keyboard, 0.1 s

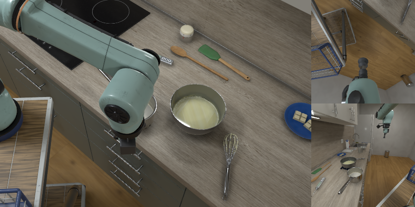R -29 677 352, 0 100 0, 100 0 8, 40. Camera 1973, 4 81 58, 100 -5 0

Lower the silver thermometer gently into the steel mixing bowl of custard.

> d3 f9 w23
